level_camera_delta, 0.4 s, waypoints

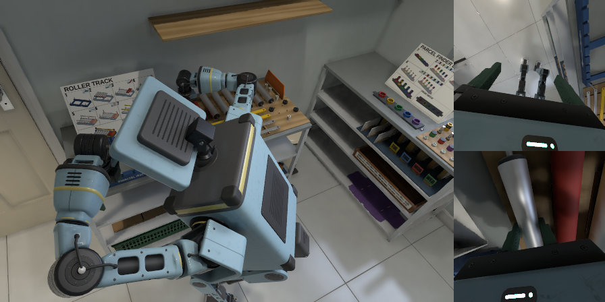R -146 1088 1226, 1 100 0, 90 -1 45, 37. L -312 815 524, 0 100 0, 18 0 98, 110. Base. Camera 1880, 5 75 66, 100 -7 0

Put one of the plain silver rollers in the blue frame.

R499442478500500500489 L500500500 B500500500
